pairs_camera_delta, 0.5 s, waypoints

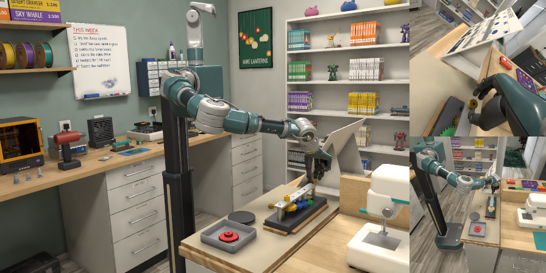R 406 153 1279, 4 98 21, 73 -17 66, 32, tips 15 23 124, 24 71 125, 6 71 125, -10 40 66, -21 39 59. Base. Camera 550, -5 -98 -20

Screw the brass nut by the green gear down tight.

position x=+0 y=+1 z=+1 rotation rx=-2.1 ry=-54.9 rz=-11.7 thumb thumb_x=+0 thumb_y=+0 thumb_z=+0 index index_x=+0 index_y=+0 index_z=+0 middle middle_x=+0 middle_y=+0 middle_z=+0 ring ring_x=+0 ring_y=+0 ring_z=+0 little little_x=+0 little_y=+0 little_z=+0
